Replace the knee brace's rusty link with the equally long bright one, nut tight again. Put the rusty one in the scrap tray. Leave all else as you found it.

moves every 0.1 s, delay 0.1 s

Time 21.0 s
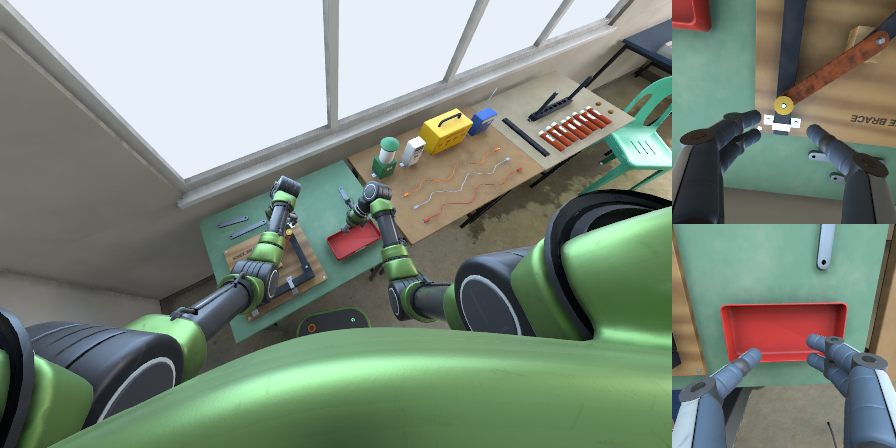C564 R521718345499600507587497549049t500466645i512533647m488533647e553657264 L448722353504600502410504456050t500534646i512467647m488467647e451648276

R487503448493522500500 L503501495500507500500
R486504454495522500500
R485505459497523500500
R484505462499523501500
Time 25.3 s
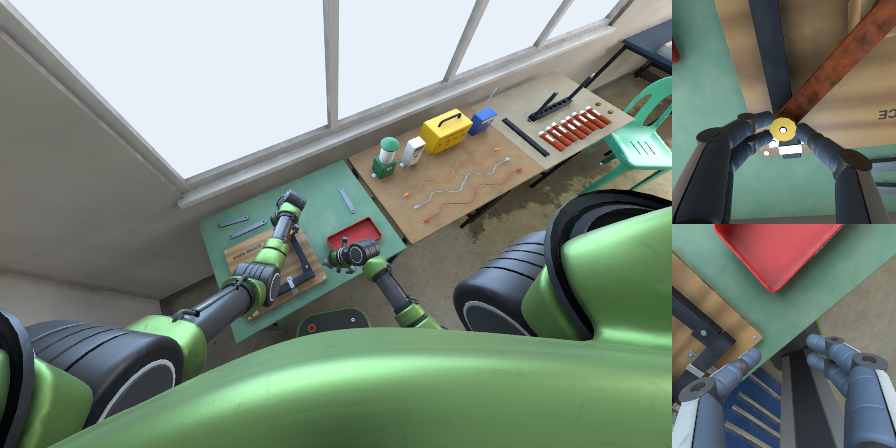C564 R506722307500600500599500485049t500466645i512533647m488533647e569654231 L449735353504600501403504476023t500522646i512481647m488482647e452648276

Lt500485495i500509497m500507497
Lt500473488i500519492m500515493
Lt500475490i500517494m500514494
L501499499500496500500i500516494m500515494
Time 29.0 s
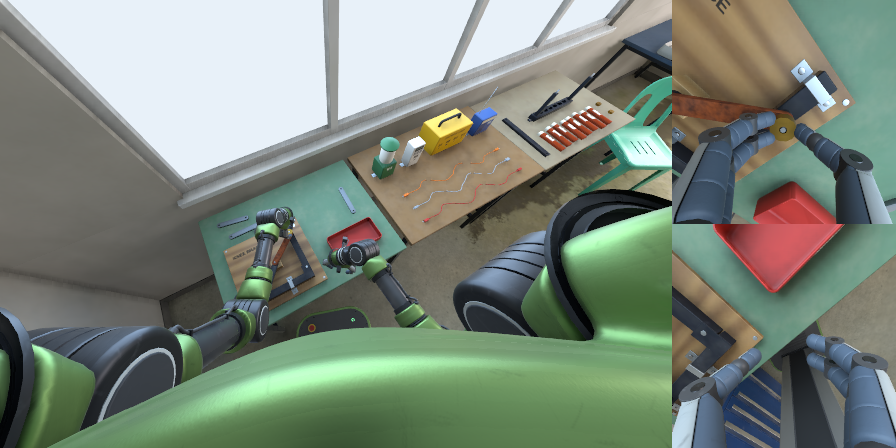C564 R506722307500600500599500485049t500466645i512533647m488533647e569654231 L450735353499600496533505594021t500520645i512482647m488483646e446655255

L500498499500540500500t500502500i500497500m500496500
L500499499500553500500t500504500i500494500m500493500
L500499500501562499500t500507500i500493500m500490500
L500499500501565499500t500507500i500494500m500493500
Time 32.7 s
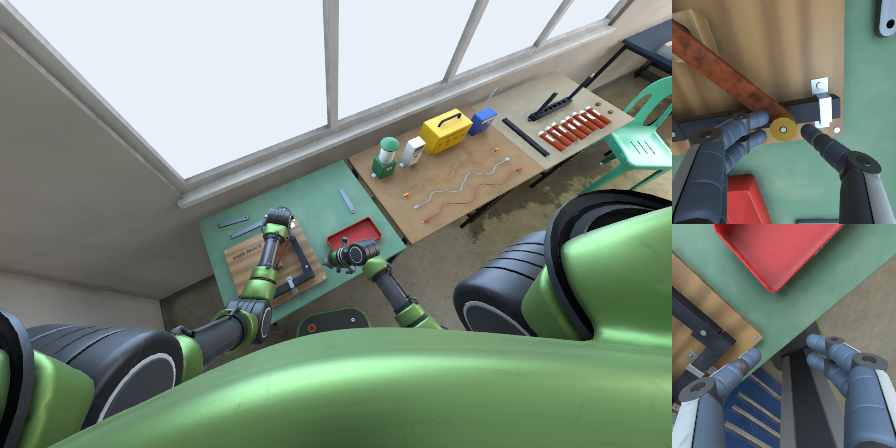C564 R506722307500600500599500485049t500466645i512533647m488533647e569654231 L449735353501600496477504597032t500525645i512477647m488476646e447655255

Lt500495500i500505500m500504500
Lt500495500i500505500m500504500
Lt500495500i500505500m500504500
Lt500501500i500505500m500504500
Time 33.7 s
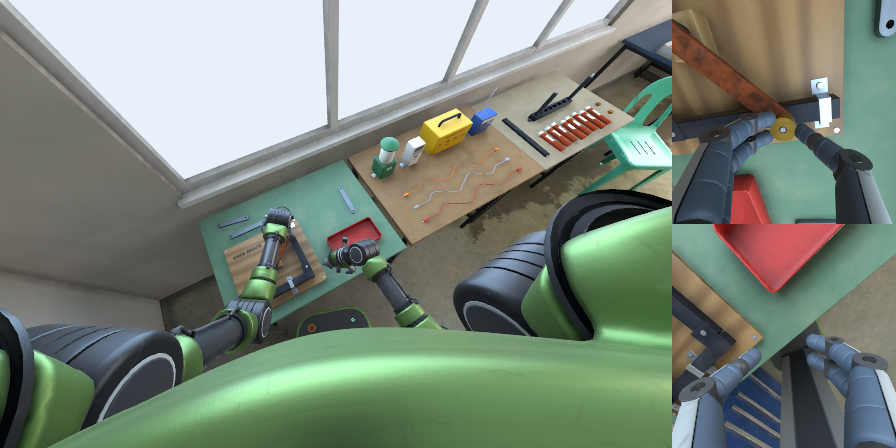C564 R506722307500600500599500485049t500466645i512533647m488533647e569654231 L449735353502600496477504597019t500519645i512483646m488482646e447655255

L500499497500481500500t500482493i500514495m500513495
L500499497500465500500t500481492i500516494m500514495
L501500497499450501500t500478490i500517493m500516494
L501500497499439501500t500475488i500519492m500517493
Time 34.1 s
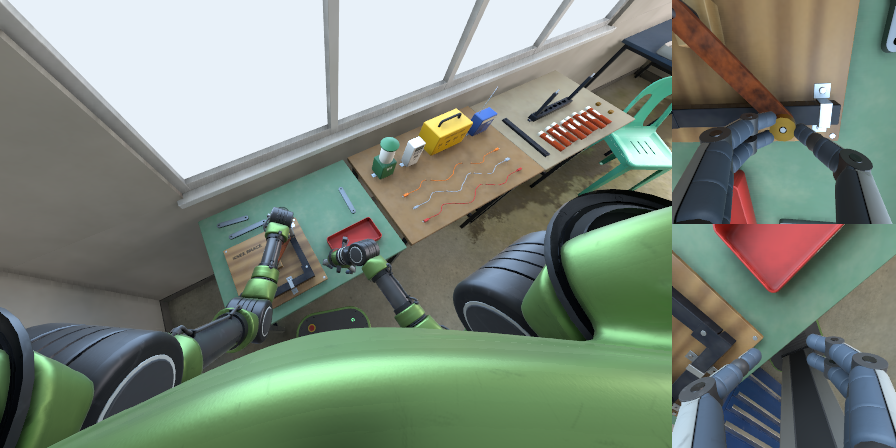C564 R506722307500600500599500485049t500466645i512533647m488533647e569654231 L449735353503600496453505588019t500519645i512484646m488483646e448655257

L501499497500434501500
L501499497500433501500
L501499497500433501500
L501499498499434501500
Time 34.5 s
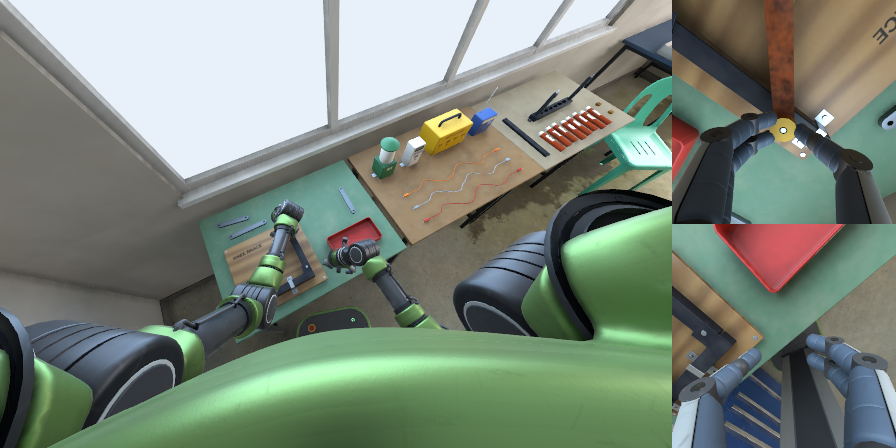C564 R506722307500600500599500485049t500466645i512533647m488533647e569654231 L450735353505600499405505530018t500519645i512484646m488483646e451651268

L501499498499434501500
L501499498499434501500
L501499498499433501500
L502499499499433500500
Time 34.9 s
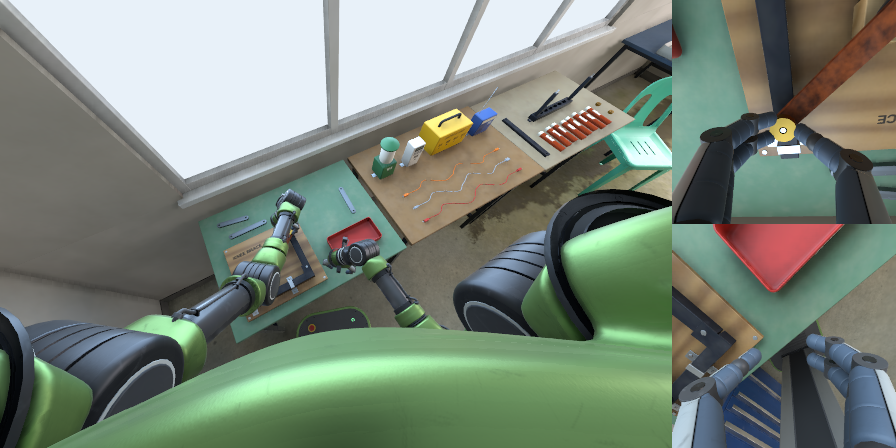C564 R506722307500600500599500485049t500466645i512533647m488533647e569654231 L449735353504600503412505453018t500519645i512484646m488483646e452645282

L502499499499433500500
L501499499499434500500
L501499499499434500500
L501499499500434500500
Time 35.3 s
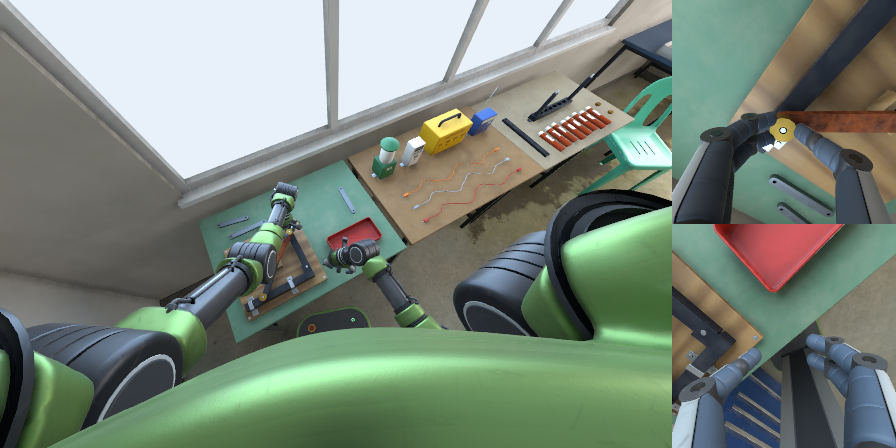C564 R506722307500600500599500485049t500466645i512533647m488533647e569654231 L449735353501600505472505404018t500519645i512484646m488483646e449639290

L501499500500433499500
L501499500500433499500
L500499500500433499500
L500499500500433499500
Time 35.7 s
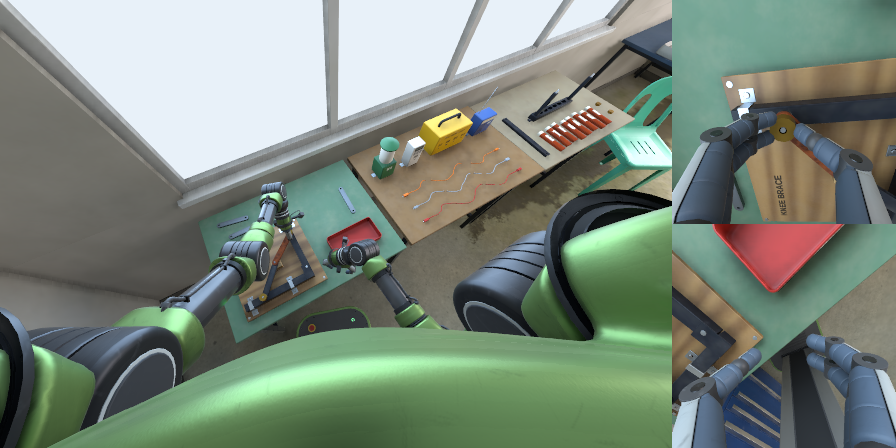C564 R506722307500600500599500485049t500466645i512533647m488533647e569654231 L449735353497600504548505413018t500519645i512484646m488483646e444642286

L500499500500433499500
L500499500500433499500
L499499500500434499500
L499499499501434500500
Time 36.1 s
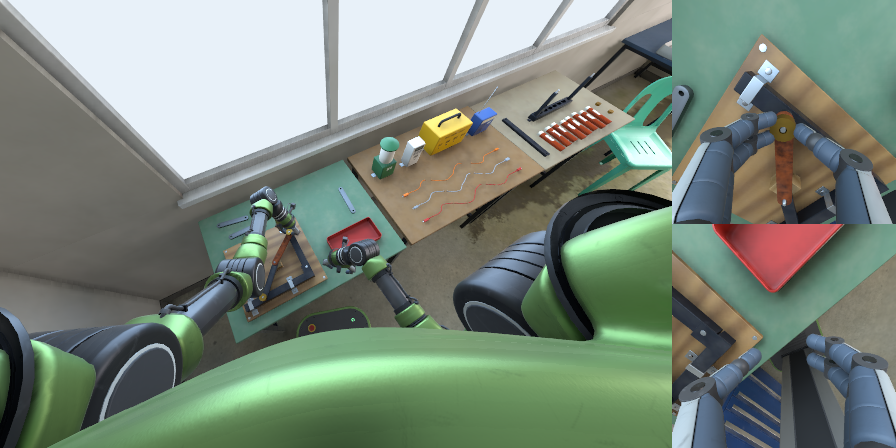C564 R506722307500600500599500485049t500466645i512533647m488533647e569654231 L449735353495600501596505474018t500519645i512484646m488483646e442649275

L499499499501434500500
L499499499501433500500
L499499499501433500500
L499499498501436500500
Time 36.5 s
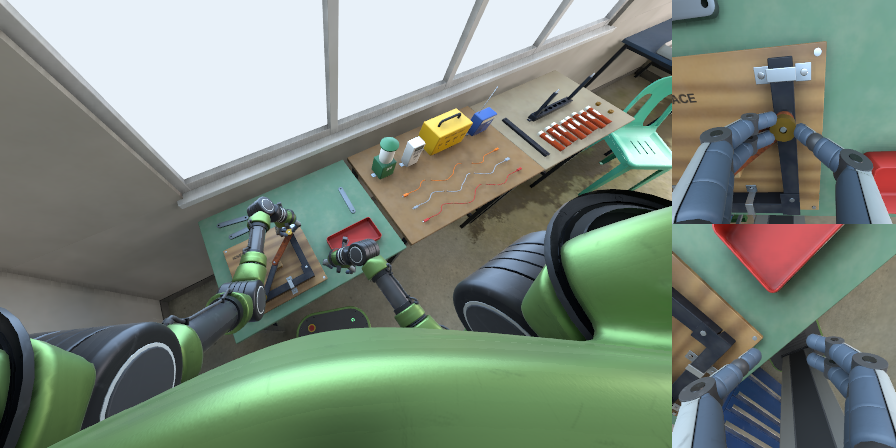C564 R506722307500600500599500485049t500466645i512533647m488533647e568654231 L449735353496600497586505550018t500519645i512484646m488483646e444654261

L499499498501439500500
L499499498501450500500
L500499498502469500500
hold
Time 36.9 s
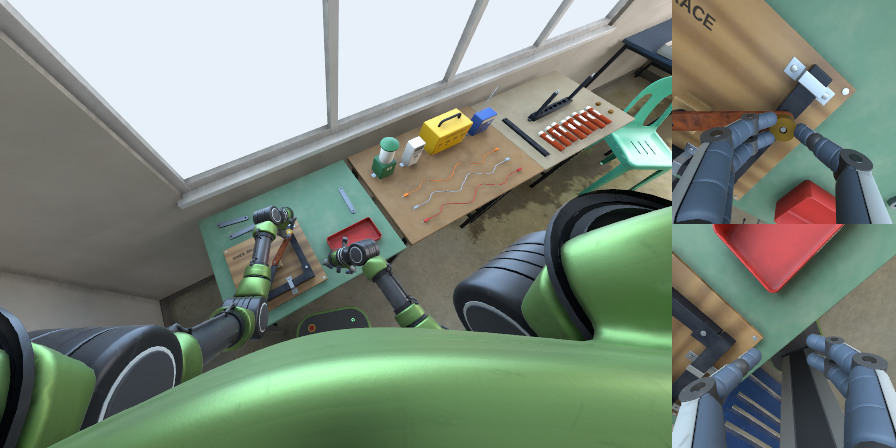C564 R506722307500600500599500485049t500466645i512533647m488533647e569654231 L449735353499600495535505593018t500519645i512484646m488483646e445655255

hold
L500499498500499500500
hold
hold
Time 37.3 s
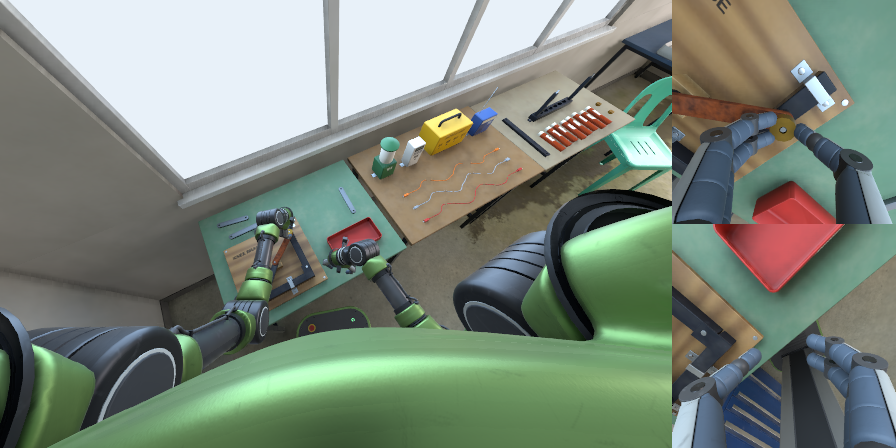C564 R506722307500600500599500485049t500466645i512533647m488533647e569654231 L450735353499600496529504596018t500519645i512484646m488483646e446655254

Lt500486494i500511496m500510496
L500498497500502501500t500499500i500501500m500501500
L500498498500511501500t500501500i500499500m500499500
L500498498500523500500t500502500i500497500m500497500
L500499498499540500500t500502500i500496500m500496500
L500499498500554500500t500505500i500491500m500493500
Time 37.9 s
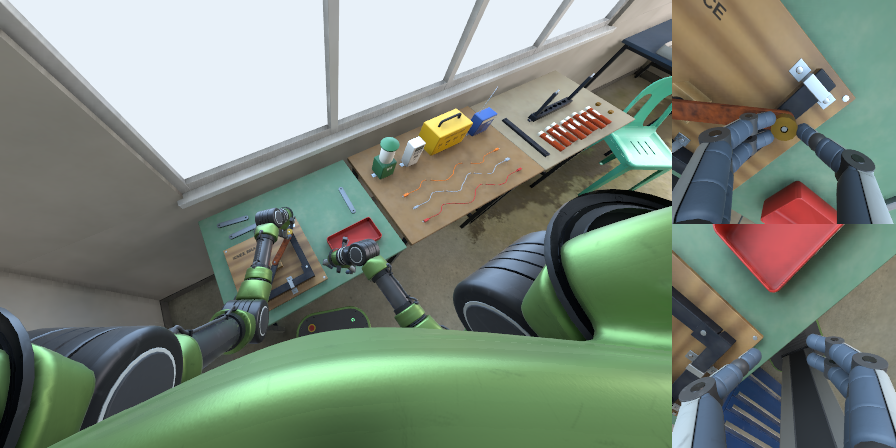C564 R506722307500600500599500485049t500466645i512533647m488533647e569654231 L449734353498600496544504590024t500523645i512482646m488481646e445655256

L500499499500562500500t500506499m500493500
L500498500501565499500t500506499
L500498501500566499500t500502500
L500498500500566499500
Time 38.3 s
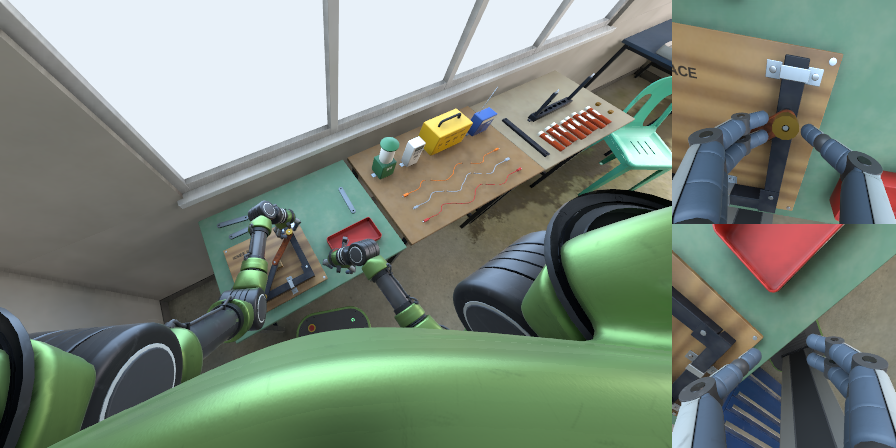C564 R506722307500600500599500485049t500466645i512533647m488533647e569654231 L449734352495600498593505537038t500529645i512474646m488474646e443652266

L501498500500566499500m500499501
L501498499500566499500
L501498499499566499500
L501499499499566500500
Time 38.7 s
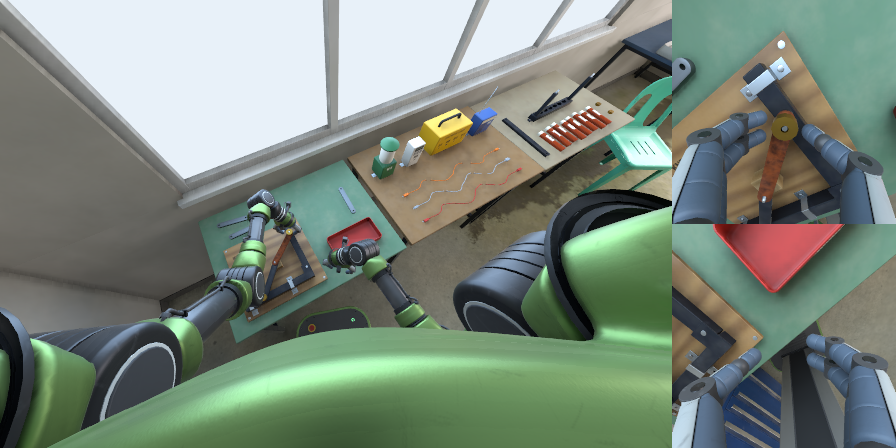C564 R506722307500600500599500485049t500466645i512533647m488533647e569654231 L449734352496600503591505459038t500528645i512473646m488473647e442646279

L500499499499565500500
L501499499499565500500
L501498499500565500500
L501498498500566500500
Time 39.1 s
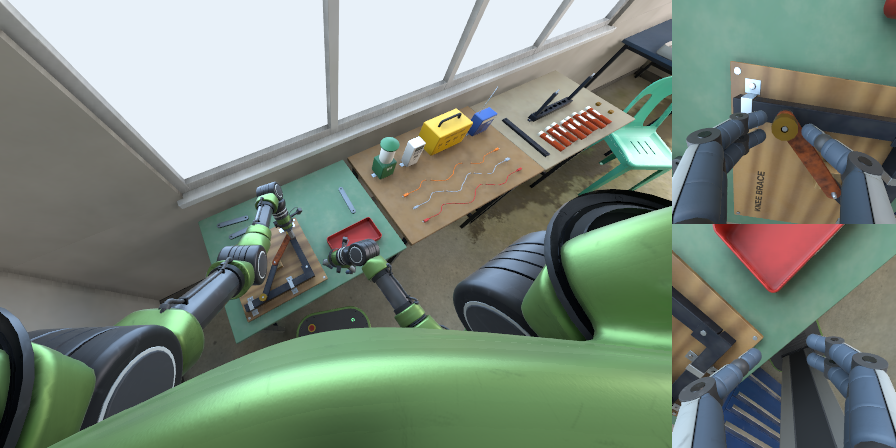C564 R506722307500600500599500485049t500466645i512533647m488533647e569654231 L449734353498600504535505407038t500528645i512473646m488473647e446640289

L500499498500566500500
L500499498499566500500
L500499499499566500500
L500499499500566501500
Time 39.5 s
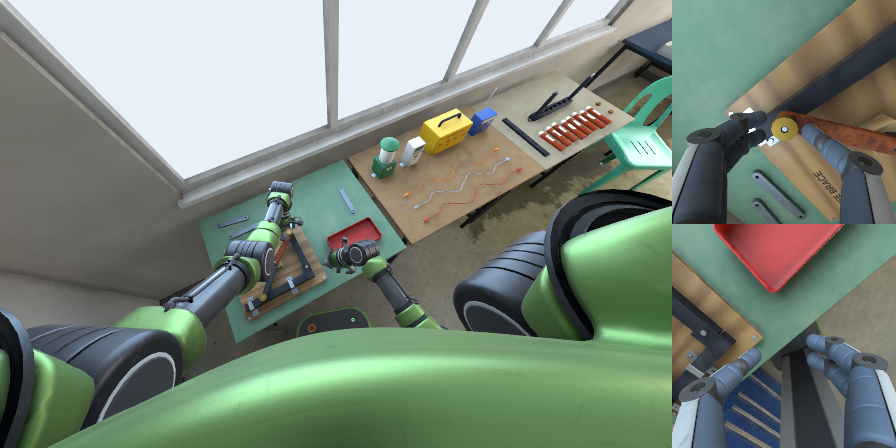C564 R506722307500600500599500485049t500466645i512533647m488533647e569654231 L449734353503600504458505410038t500528645i512473646m488473647e450641287

L500500498500565501500
L500500498500565501500
L499500498500566500500
L499500498500566500500
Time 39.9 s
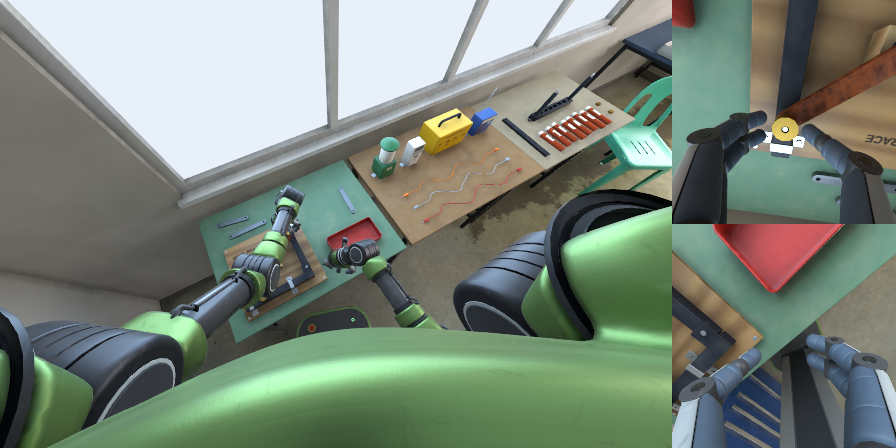C564 R506722307500600500599500485049t500466645i512533647m488533647e569654231 L450734353505600501406505467038t500528645i512473646m488473647e452648276

L499500498501566500500
L500500498501565500500
L500500499501565500500
L500500499501565500500
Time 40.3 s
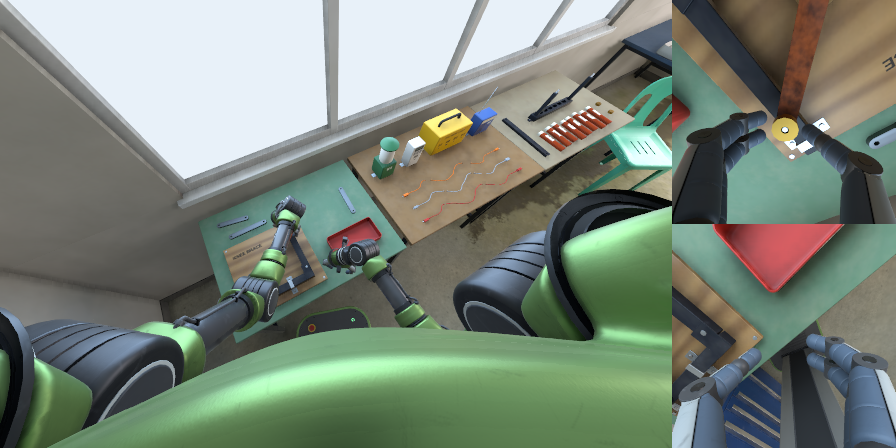C564 R506722307500600500599500485049t500466645i512533647m488533647e569654231 L450735353505600497410505544038t500528645i512473646m488473647e450653263

L499500499501563500500
L499500499501560500500
L499499500502544500500
L499499501502525500500
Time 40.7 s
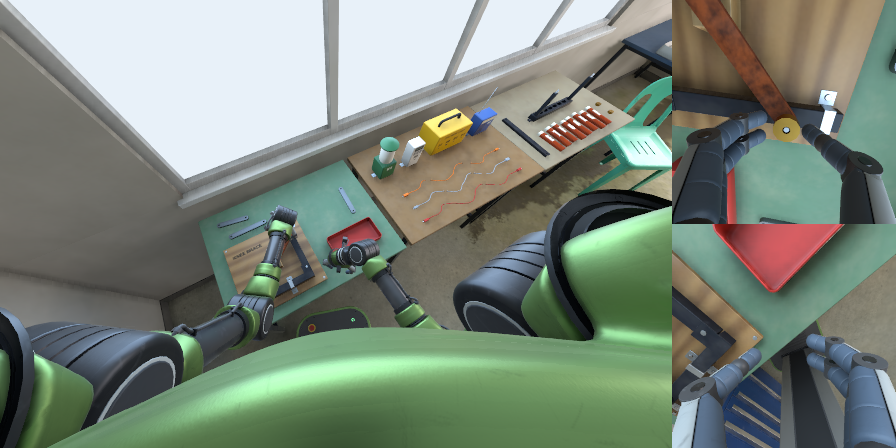C564 R506722307500600500599500485049t500466645i512533647m488533647e569654232 L450735352502600494464506593038t500528645i512473646m488473647e448655256

hold
hold
L500499499
Lt500499500i500501500m500502500
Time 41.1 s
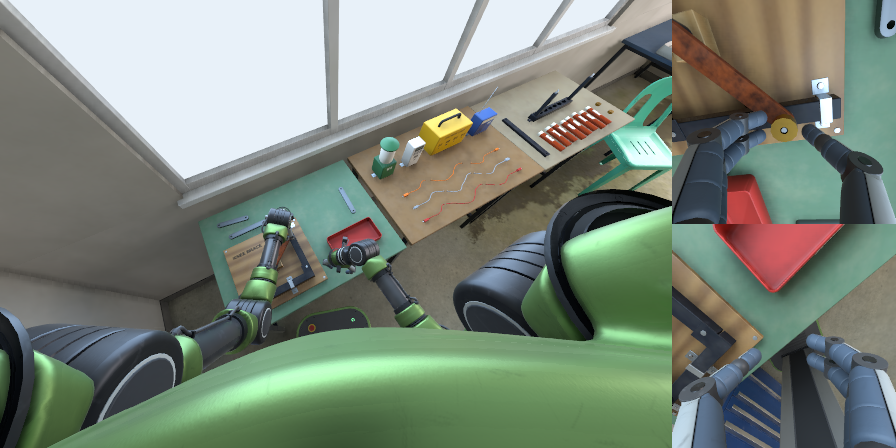C564 R506722307500600500599500485049t500466645i512533647m488533647e569654231 L449735353501600496477504597038t500528645i512473646m488473647e447655255

Lt500496500i500505500m500506500
hold
Lt500496500m500506500
Lt500496500i500505500m500506499
Lt500496500m500506499
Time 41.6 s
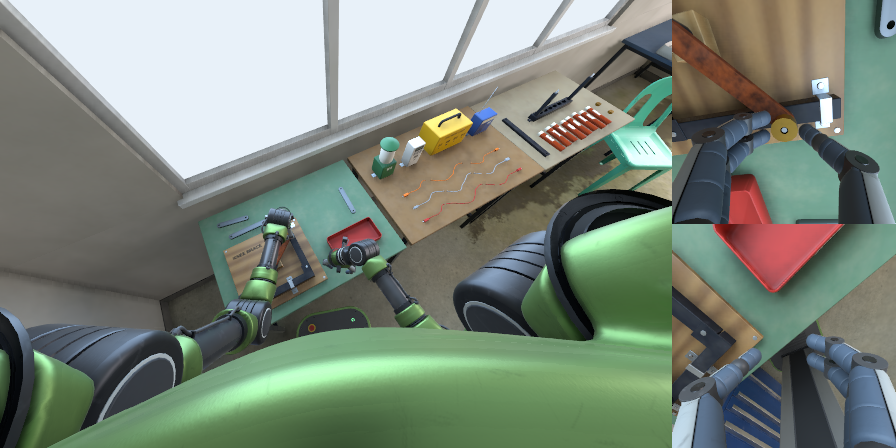C564 R506722307500600500599500485049t500466645i512533647m488533647e569654231 L449735353501600496477505597029t500524645i512478646m488479647e447655255

Lt500499500i500504500m500505500
Lt500501500i500505500m500501500
Lm500499500
Li500505500
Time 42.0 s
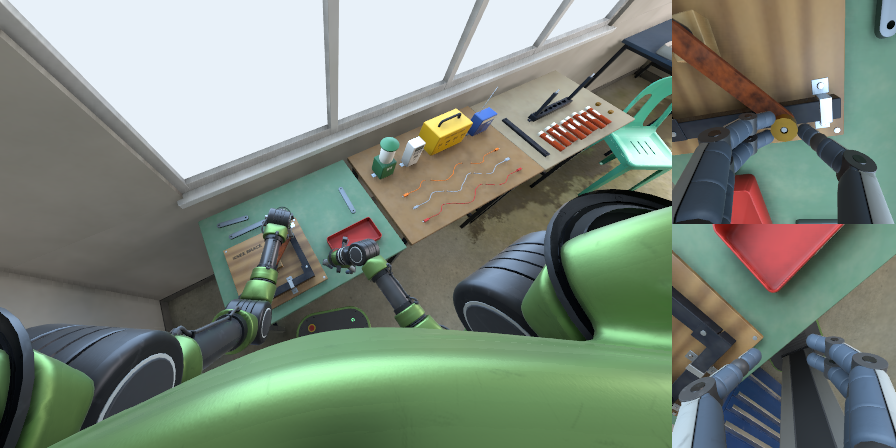C564 R506722307500600500599500485049t500466645i512533647m488533647e569654232 L449735353501600496477505597025t500524645i512483647m488482647e447655255

Lt500493498i500504498m500505498
Lt500486495i500509496m500511496
Lt500487496m500510497
L500499499500492500500t500487496i500510497m500510497
L500499499500481500500t500485495i500512496m500513496
L500499498500465501500t500483494i500513495m500514495
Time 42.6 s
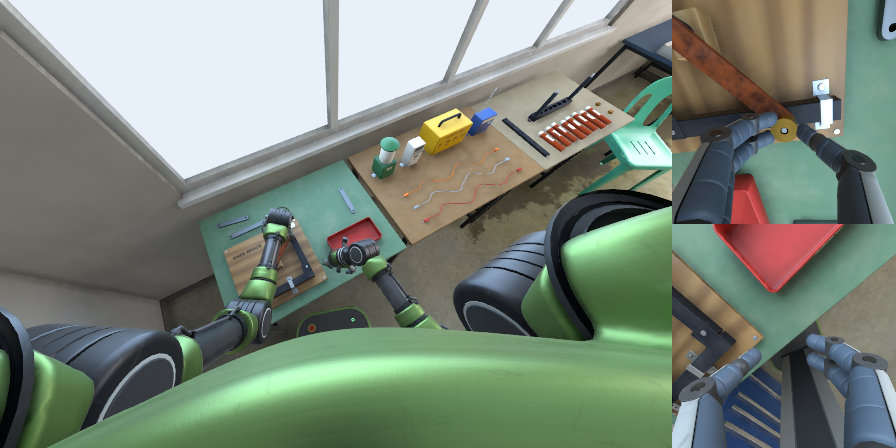C564 R506722307500600500599500485049t500466645i512533647m488533647e569654231 L449735353502600495469505595020t500521645i512485646m488483646e448655255

L500499498500450501500
L500499499500440501500t500482493i500513495m500515495
L500498499500435501500t500479492i500514494m500516494
L500498499500434501500t500479491i500515494m500518493
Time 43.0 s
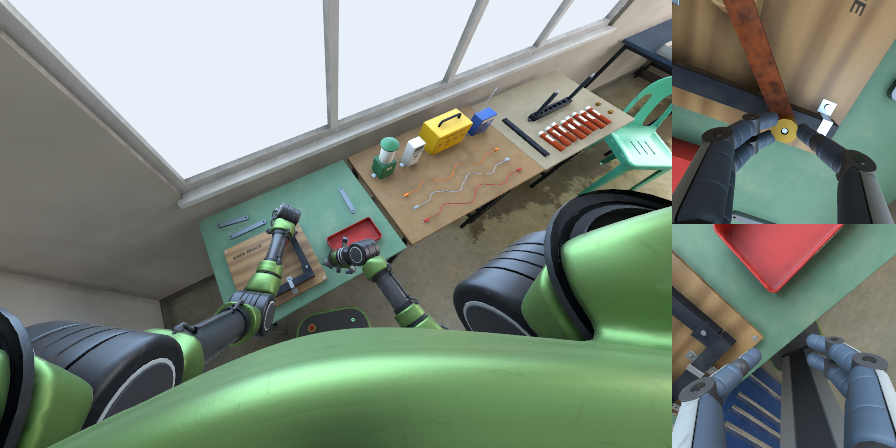C564 R506722307500600500599500485049t500466645i512533647m488533647e569654231 L449735352504600497418505557019t500521645i512486646m488484646e450653262

L500498499500434501500t500480492i500514494m500517493
L500498499500434501500t500479491i500515494
L500498499500434501500t500483494i500512496m500514495
L500498499500434501500
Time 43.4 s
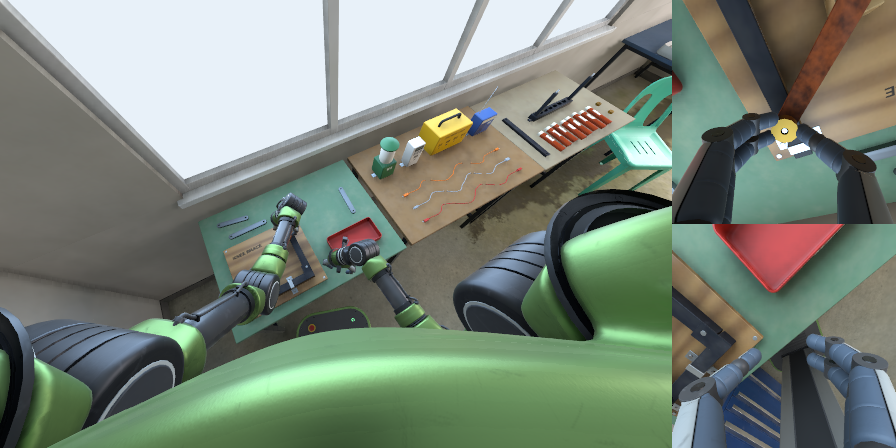C564 R506722307500600500599500485049t500466645i512533647m488533647e569654231 L450735352505600501402505481019t500521644i512486646m488484646e452648275

L500498499499434500500i500512495m500515494
L500498499499434500500
L500498499499434500500
L500498499499434500500m500514495
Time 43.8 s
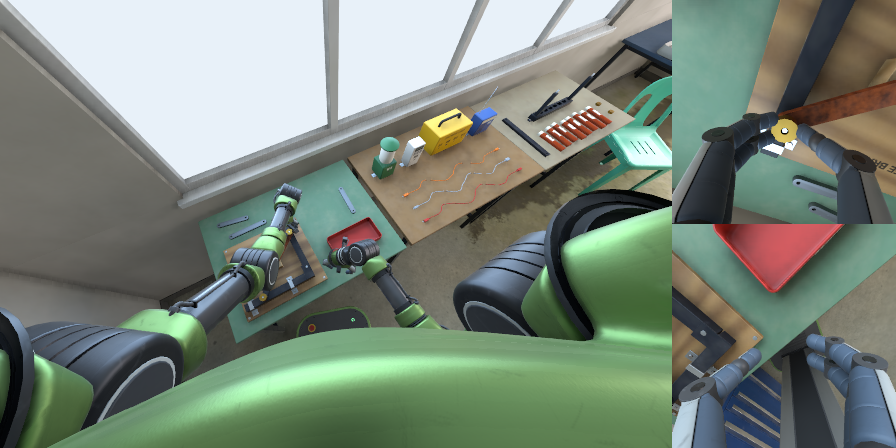C564 R506722307500600500599500485049t500466645i512533647m488533647e569654231 L450735353503600504446505416019t500521645i512486646m488484646e451641287

L500498498500434500500
L500498498500434500500
L500498498500435500500
L500498498499435500500
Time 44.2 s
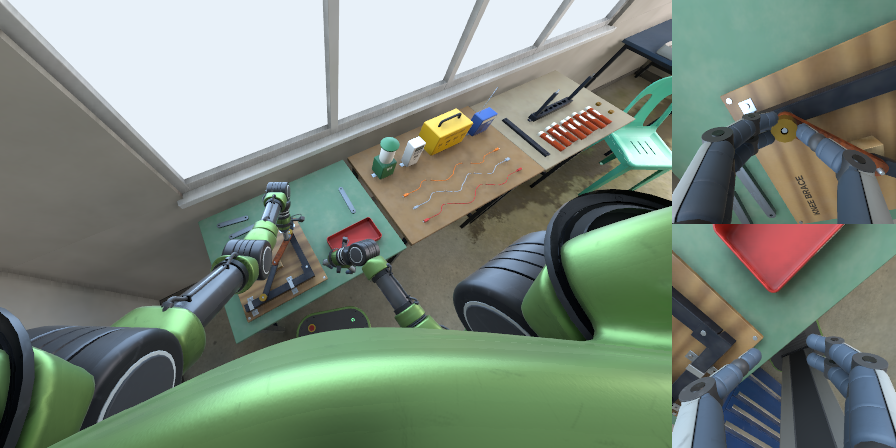C564 R506722307500600500599500485049t500466645i512533647m488533647e569654231 L450735352498600505522505403020t500521644i512485646m488484646e446640289

L500498499500434499500m500516494
L500498499500434499500t500482493i500513495m500517493
L500498499500434499500
L500498498500434499500t500479491i500515493m500519492
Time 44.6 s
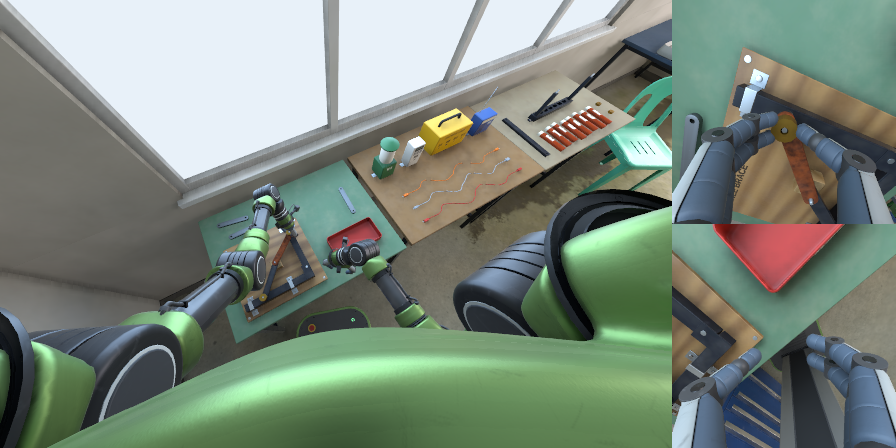C564 R506722307500600500599500485049t500466645i512533647m488533647e569654231 L449735353496600502585505447019t500521644i512485646m488484646e443645280

L500498498500434500500t500476490i500517493m500521491
L500499498500434500500
L500499498500434500500
L500498498501434500500
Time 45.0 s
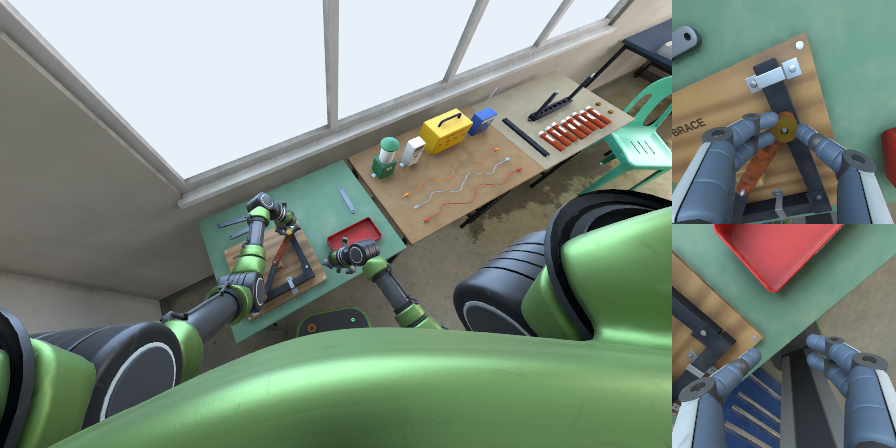C564 R506722307500600500599500485049t500466645i512533647m488533647e569654231 L449735352495600498597505524019t500521644i512486646m488484646e443652267

L500498498501435500500
L500499498501437500500
L500499498501439501500
L501498499501450501500
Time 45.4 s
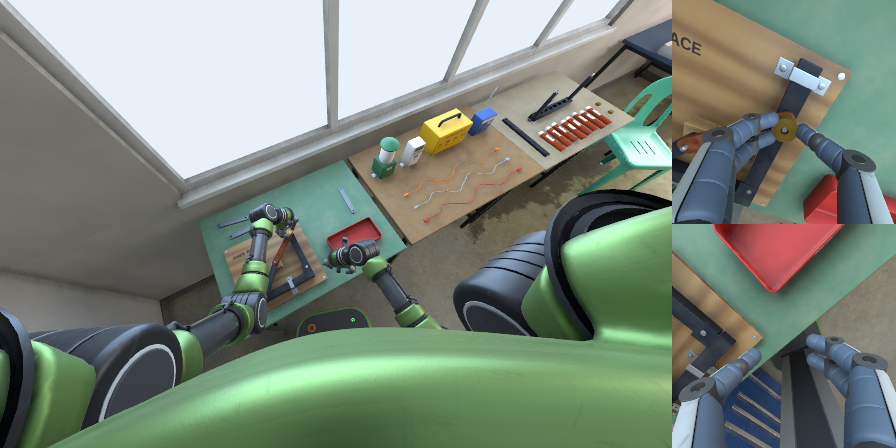C564 R506722307500600500599500485049t500466645i512533647m488533647e569654231 L449735352498600495553505585019t500521644i512486646m488484646e445655257

L501498499502470501500
hold
L501498499501496501500
hold
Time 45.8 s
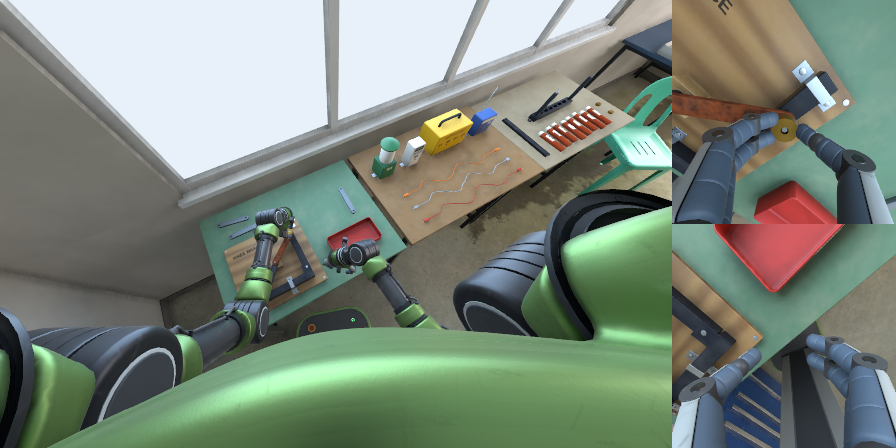C564 R506722307500600500599500485049t500466645i512533647m488533647e569654231 L450735353499600496529504596019t500521644i512486646m488484646e446656254

hold
hold
Lt500487495i500510496m500512495
L500497499500503501500t500499500i500501500m500501500
L500497499500512501500t500501500i500499500m500499500
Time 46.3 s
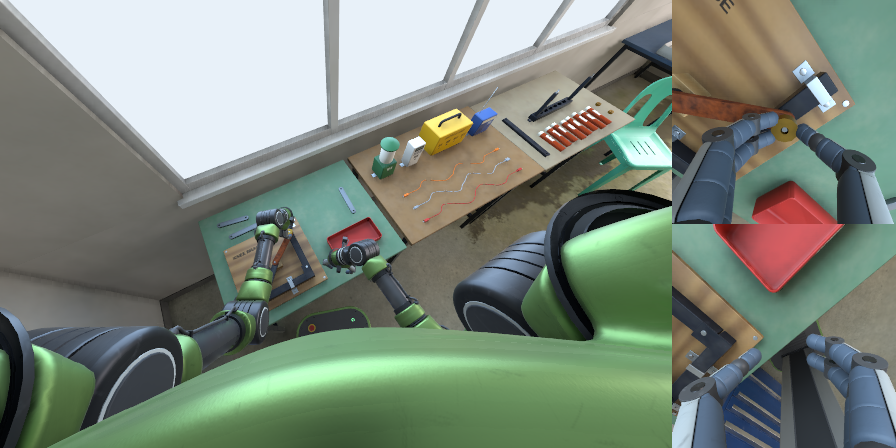C564 R506722307500600500599500485049t500466645i512533647m488533647e569654231 L450734353499600496528504596020t500522645i512485646m488483646e446656254

L501497499500524501500t500502500i500498500m500498500
L500498499500541501500t500503500i500497500m500497500
L500499499500554500500t500506500i500491500m500491500
L500499500500562499500t500507500i500490500
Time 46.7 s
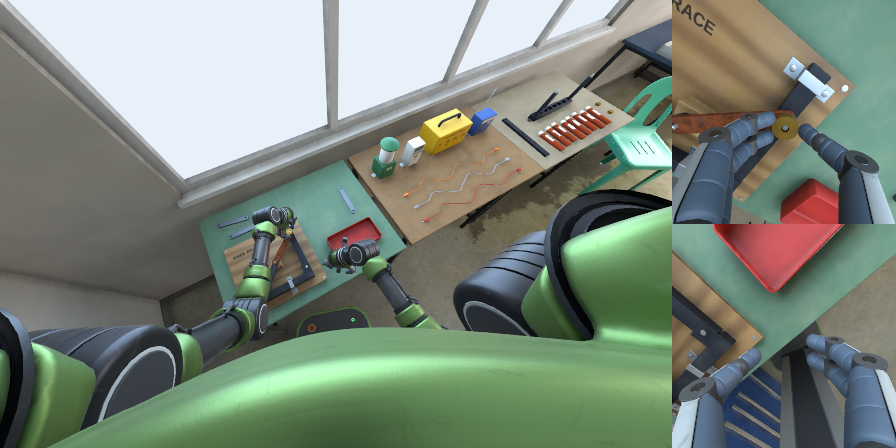C564 R506722307500600500599500485049t500466645i512533647m488533647e569654232 L449734352496600496564505576029t500526645i512481647m488480647e444655258

L500499500500565499500t500503500i500492500
L500499500500566499500t500499500
L501499500500566499500t500498500i500499500
L501498499500566499500
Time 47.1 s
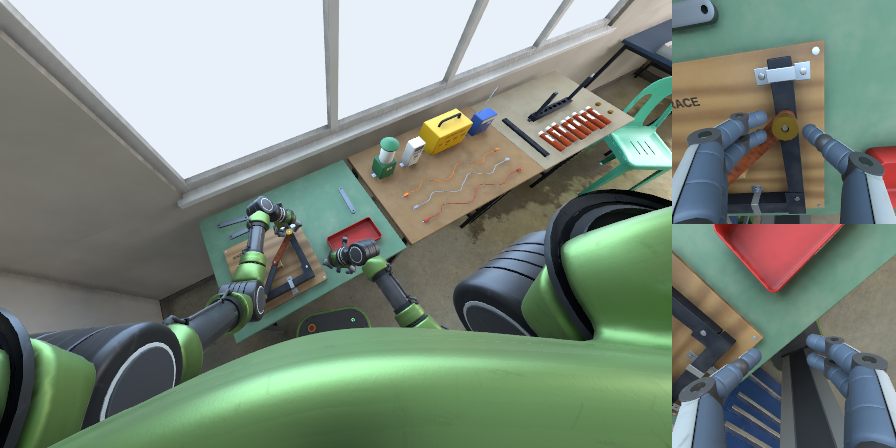C564 R506722307500600500599500485049t500466645i512533647m488533647e569654231 L449734353495600500600505508038t500528645i512473647m488474647e443651269

L501498499500566500500
L500498499500566500500
L501498499499566500500
L500498499499566500500
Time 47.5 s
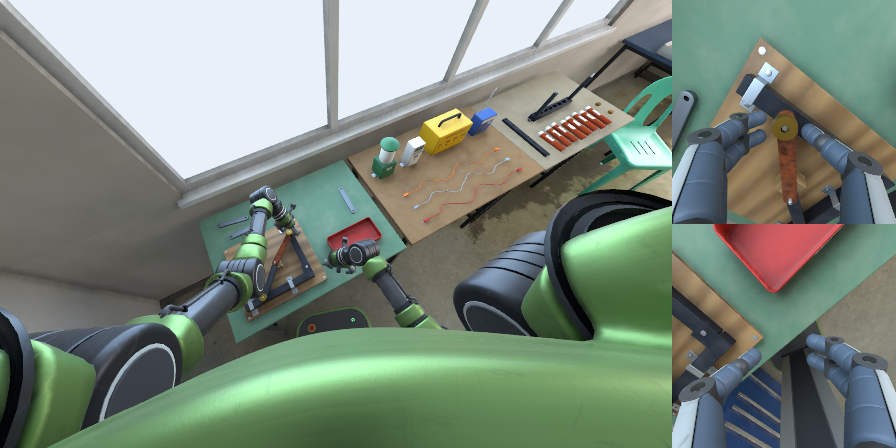C564 R506722307500600500599500485049t500466645i512533647m488533647e569654231 L449734353496600504575505434038t500528645i512473647m488473647e443645282

L501499498499566500500
L501499498499565500500
L501499498499565500500
L500499498499565500500
